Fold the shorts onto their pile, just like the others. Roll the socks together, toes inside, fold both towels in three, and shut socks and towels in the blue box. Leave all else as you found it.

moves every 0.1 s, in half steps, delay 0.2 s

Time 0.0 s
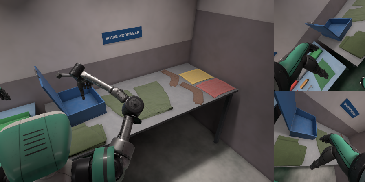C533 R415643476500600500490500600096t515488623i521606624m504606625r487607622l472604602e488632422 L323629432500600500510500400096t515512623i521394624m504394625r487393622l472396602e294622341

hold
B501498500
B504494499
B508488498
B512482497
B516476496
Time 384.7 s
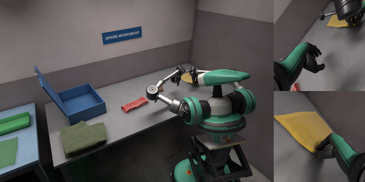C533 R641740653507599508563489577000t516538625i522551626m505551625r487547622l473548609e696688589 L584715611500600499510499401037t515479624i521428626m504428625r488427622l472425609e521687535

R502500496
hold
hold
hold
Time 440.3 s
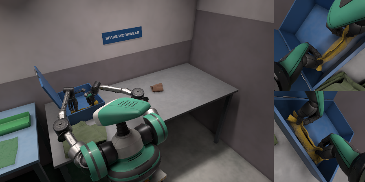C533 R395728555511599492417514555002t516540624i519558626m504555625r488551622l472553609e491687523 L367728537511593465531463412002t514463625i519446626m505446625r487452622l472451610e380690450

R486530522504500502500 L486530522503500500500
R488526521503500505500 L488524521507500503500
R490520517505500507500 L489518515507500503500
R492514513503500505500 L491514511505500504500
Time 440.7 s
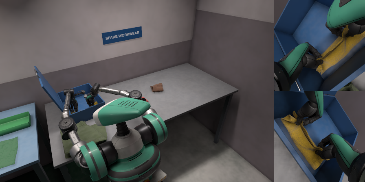C533 R392734559509599494417511555002t516540624i519558626m504555625r488551622l472553609e488691522 L365734542511594467531465412002t514463625i519446626m505446625r487452622l472451610e385693455

L496508508504500502500
R500500503501500502500
L500498500
hold
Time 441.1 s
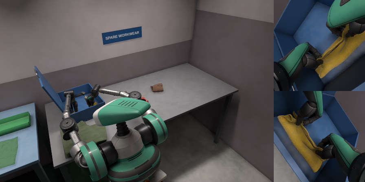C533 R391736561508600495417509555002t516540624i519558626m504555625r488551622l472553609e488692522 L364736543510594469531467411002t514463625i519446626m505446625r487452622l472451610e385694455

hold
R498502504501502502500 L498502504501500502500
R497506510502502503500 L494504509504500502500
R495508511503500505500 L493506510504500502500
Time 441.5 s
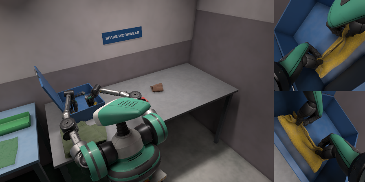C533 R391736561507600496417508555002t516540624i519558626m504555625r488551622l472553609e488692522 L363736544510595469531468411002t514463625i519446626m505446625r487452622l472451610e386694456

R494506512 L493508510506500501500
R494506512502500503500 L494508512
R495506511502502503500 L493506510504500502500
R497504507502502503500
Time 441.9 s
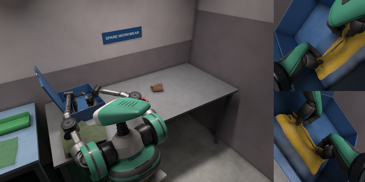C533 R390737563504600497417505555002t516540624i519559626m504555625r488551622l472553609e487694522 L362738546509596472532471410002t514463625i519446626m505446626r487452622l472451610e388695457

R500502503501500502500 L498500501
hold
hold
L500500500
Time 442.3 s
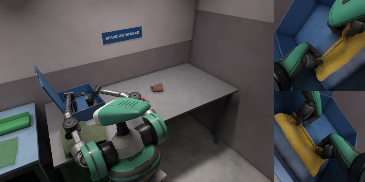C533 R389738564503600498417503556002t516540624i519559626m504555625r488551622l472553609e487694522 L361738547508596473532472409002t514463625i519446626m505446626r487452622l472451610e388695458

hold
hold
R500498500501502502500t502527486i501484493m500492496r500501500l500501500 L500500500503500500500t504470486i501516493m500509496r500499500l500498500
R500498500502504503500t500511494i501495497m500501499r499508501l499507501 L498498501506500501500t502487494i502504497m499499498r499490501l499490501
R500500503503504505500t499491499i501506499m500511500r500513500l500514501 L498498501507500503500t501506499i502490500m499489500r500485500l499484501
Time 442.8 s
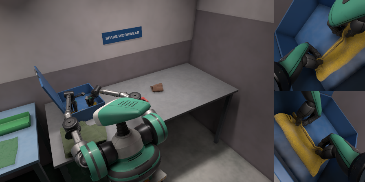C533 R389738564503600498417503556002t516540624i519559626m504555625r488551622l472553609e488694522 L361738547508596473532472409002t514463625i519446626m505446626r487452622l472451610e388695457

R498500501503504505500t498484500i500510500m500512500r500516500l501516500 L501498502507500503500t500513500i500488500m499486500r500484500l500483500
R498500501503504505500t498483501i500511500m500513500r500510499 L501500502506500501500t500515500i500486500m500487500r501490499l501490499
R498498501503504505500t499490501i500506500m500506500r500506500l501506499 L498500501506500501500m500494500r500492499l501492499
R498498501503504505500i500502500m500502500r500503500 L500498503506500501500t500503500i500497500m500499500
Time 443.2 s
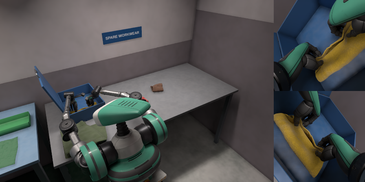C533 R389738565499600501419499558026t515527624i521568625m504568625r488567622l472570610e489694523 L361738548507597478532477408025t515473624i521434626m504432625r487435622l472433610e383696454

R500498500503504505500t500500501 L500498503507500503500
R500498500505504507500t500501500 L500498500507500503500
R500500503505504507500t500503500i500501501r500498500l500498500 L498500501507500503500
R494500509505504507500t501507499i500498500m500499500r500495500l500496500 L494498509507500503500
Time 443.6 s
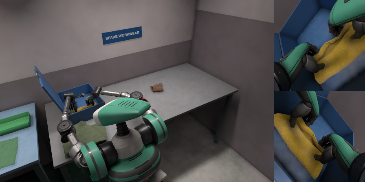C533 R389738565496600503420495560032t515523625i521570625m504570625r487570622l473572609e491694524 L361738548505598482533481407031t515476624i521430626m504431625r487431621l472429609e380696452

R488500518505504507500t501508499r500496500 L490498517507500503500
R486498525507504507500t500505499i500497499m500499500r500497500l500497500 L485498523510500503500
R486496525509504509500t500501500i500499500m500499500r500498500l500497500 L483496524512500503500
R490486514507504510500 L490486517512500503500
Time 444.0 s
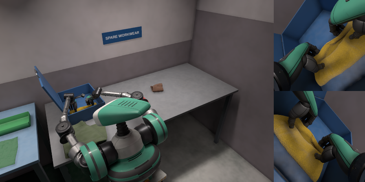C533 R387738569491599508423488563023t516531624i521568625m504569625r488566622l473568609e491695524 L359738552503599487533487406031t515476624i521431626m504431625r487431621l472429609e381697452

R496474505507502510500t500498500 L499472506511500505500
R502454499507500507500r500499500 L500452497508500504500e483478480
R504440495506500505500t499494500i500501500m500501500r500506500l500506500 L501440494507500503500
R505436494t500495501r500506500 L503436493
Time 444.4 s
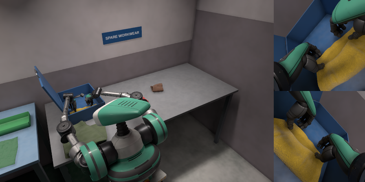C533 R385734571485598513425481563024t515529624i521568625m504568625r488564622l473566609e492693524 L357733554501600495533495406031t515476624i521431626m504431625r487431621l472429609e379695451

R505442494 L506442491
R506448488 L507446490
R508448484 L510448486
R512448479 L512448479
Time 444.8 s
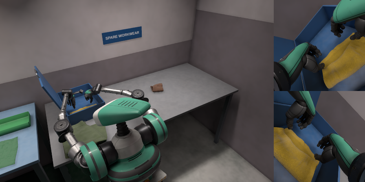C533 R386723570484598514425479563029t515525624i521569625m504569625r487570622l473571609e493688524 L358723553500600496533496406031t515476624i521431626m504431625r487431621l472429609e379690449

R515448477 L514450475
R515450477 L514452475
R515452477 L515452477e490474480
R515454477e518474497 L515452477
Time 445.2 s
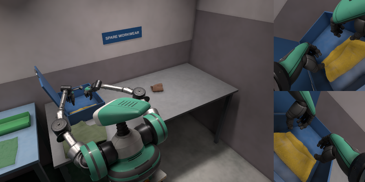C533 R388713566484598514425479563030t515524625i521569625m504569625r487570622l473572609e497683524 L360713549500600496533497406031t515476624i521431626m504431625r487431621l472429609e376686446

R518454477e519470496 L513454473
R520454473e520474498 L513454471
R521458475499500498500 L512456469499500498500
R521462478 L512462472
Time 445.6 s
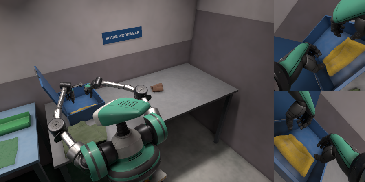C533 R392702561484598514425478563030t515524625i521569625m504569625r487570622l473572609e500678524 L363702543500600496533497406031t515476624i521431626m504431625r487431621l472429609e374681442

R519462479499500498500 L509464474
R516470481499500498500 L508470477
R514478485 L507478483497500500500
R507490493499500498500 L505488489
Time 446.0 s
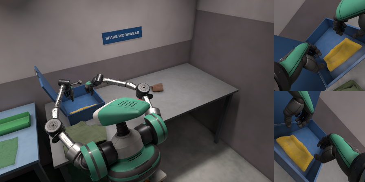C533 R396696557485598513425480563030t515524625i521569625m504569625r487570622l473572609e503675523 L365696538500600496533496406031t515476624i521431626m504431625r487431621l472429609e373679438

hold
hold
hold
R502498499
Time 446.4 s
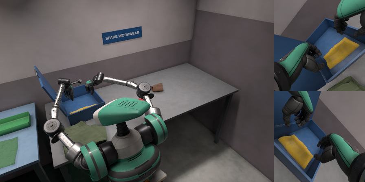C533 R397694555485598513425481563030t515524625i521569625m504569625r487570622l473572609e504674523 L366694536501600495533495406031t515476624i521431626m504431625r487431621l472429609e373678438

hold
L500498500
R502498499
hold
hold
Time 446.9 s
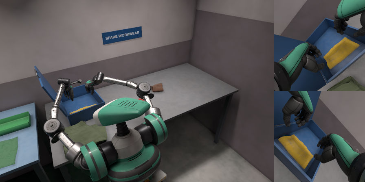C533 R397694555485598513425480563030t515524625i521569625m504569625r487570622l473572609e504674523 L366694536501600495533495406031t515476624i521431626m504431625r487431621l472429609e373678438

hold
R511500505 L503508505502498499500t500499500i500501500m500501500l500501500
R519500509500498500500 L508518511502496499500
R529500516 L513530518503492500500t500499500
R536498519499498498500 L516534523503490500500
R542498521499498498500 L517544524503490500500
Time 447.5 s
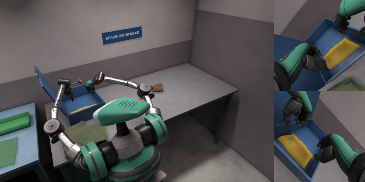C533 R399694556485598513424480563030t515524625i521569625m504569625r487570622l473572609e507675524 L367696538501600495535495406029t515475624i521431626m504432625r487431621l472429609e373680439

R545498525497496500500 L516548526502490499500
R547500528 L514552527500492500500
R547500528499498498500 L514552527500492500500e509516516
R546500526499498498500 L514554527500492500500e510512515
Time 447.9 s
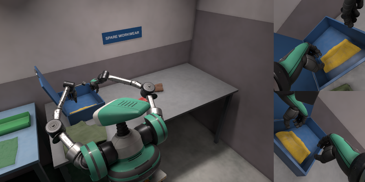C533 R409694562485598511423482561030t515524625i521569625m504569625r487570622l473572609e514677526 L370706544502600497542496409029t515475624i521431626m504432625r487431621l472429609e374683442

R546498526499498498500 L513554525501494502500
R546500526499498498500 L511556522501494502500
R544502527498500497500 L510556520500492500500
R543504529 L506558518500492500500
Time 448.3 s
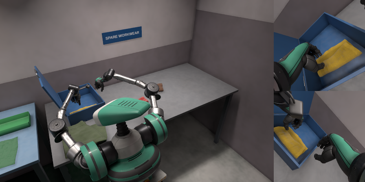C533 R418694568486598511422483560030t515524625i521569625m504569625r487570622l473572609e521678527 L373718549501600497546497411029t515475624i521431626m504432625r487431621l472429609e376687445

R542506531498502497500 L503556515500494500500
R541508530 L503554510500494500500
R536506526499502498500 L501548509502494499500
R527506520 L499540506
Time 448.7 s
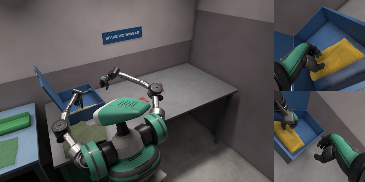C533 R427695574488599509422485561030t515524625i521569625m504569625r487570622l473572609e526680527 L374729552502600497551496414029t515475624i521431626m504432625r487431621l472429609e377692448

R520504515 L500530503500496500500
R511502509499500498500 L500516500
hold
hold
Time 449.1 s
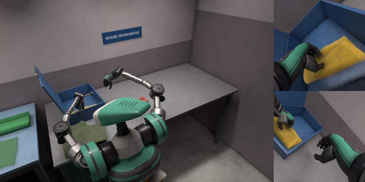C533 R431696577489599509423486562030t515524625i521569625m504569625r487570622l473572609e529681527 L374736553502600497553496415029t515475624i521431626m504432625r487431621l472429609e377695449

hold
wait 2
R499498498
hold
hold
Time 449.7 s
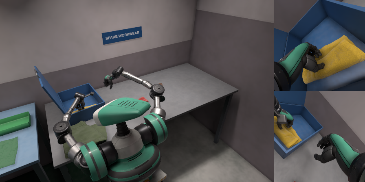C533 R431696577489599508423486562030t515524625i521569625m504569625r487570622l473572609e528681527 L374736553502600497553496415029t515475624i521431626m504432625r487431621l472429609e377695449

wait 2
L499502498
L499504498501500502500
L500508497
L502508499503500500500
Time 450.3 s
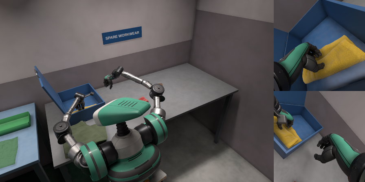C533 R431696577489599508423486562030t515524625i521569625m504569625r487570622l473572609e528681527 L374737553501600497553497415029t515475624i521431626m504432625r487431621l472429609e377695448

L502508499e495498493
L500508497
L502508496501500502500
L500508497
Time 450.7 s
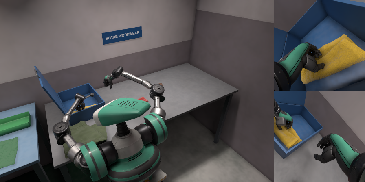C533 R431696577489599508423486562030t515524625i521569625m504569625r487570622l473572609e528681527 L374739553501600498553498416029t515475624i521431626m504432625r487431621l472429609e376695448

R500500500 L500506500
hold
hold
hold
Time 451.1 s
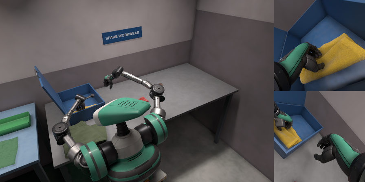C533 R431696577489599508423486562030t515524625i521569625m504569625r487570622l473572609e528681527 L374740553501600499553498415029t515475624i521431626m504432625r487431621l472429609e376696447

L502500499t500496500i500505500m500505500r500504500l500505500
L502502499
Lt500496500i500506500m500505500r500504500l500506500
L498502501t500496500i500506500m500505500r500504500l501506500
Lt500496500i500506500m500505500r500504500l501506500
Lt500495500i500506500m500505500r500504500l500506500
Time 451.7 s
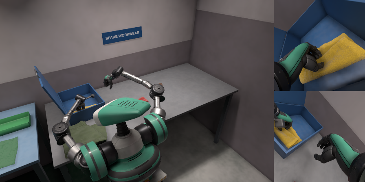C533 R431696577489599508423486562030t515524625i521569625m504569625r487570622l473572609e528681527 L374740552501600499553498415020t515472624i521437626m504437625r487435621l472435609e376696447

Lt500495500i500506500m500506500r500504500l500506500
Lt500494500i500506500m500506500r500504500l500506500
L498500501t500494500i500507500m500506500r500504500l500506500
Lt500493500i500507499m500506500r500504500l500506500
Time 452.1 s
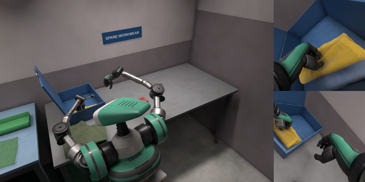C533 R431696577489599508423486562030t515524625i521569625m504569625r487570622l473572609e528681527 L374740553501600499553498416009t515468625i521445626m504444626r487440621l472443610e376696447

Lt500492499i500507498m500506499r500504500l500505500
L500502500t500491499m500506499r500505500
Lt501483494i499510496m501505497r501508500
L500502503t503471489i498517493m501508496
